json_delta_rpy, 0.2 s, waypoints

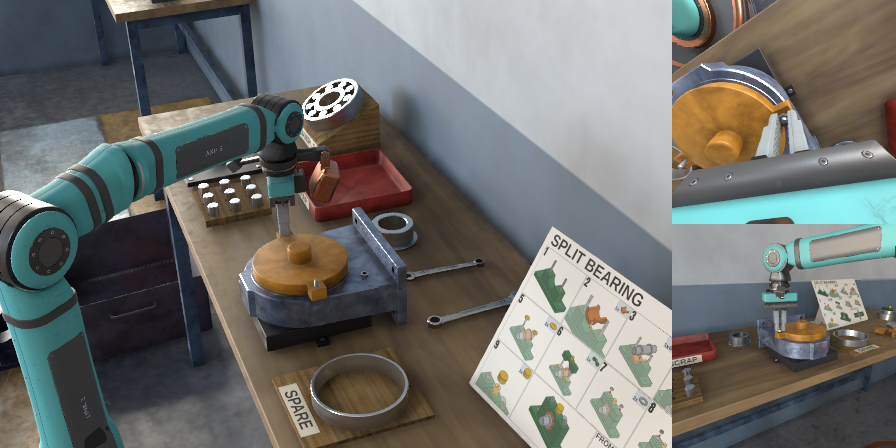R 544 171 132, 0 0 -100, 48 88 0, 12. Camera -222 -1222 1054, 46 73 -50, 83 -56 -5

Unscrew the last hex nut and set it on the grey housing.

{"arm": {"position": {"x": 0.5, "y": -0.1, "z": 0.3}, "rotation": {"roll": 0.4, "pitch": -0.3, "yaw": 60.8}, "grip": 0.00}}
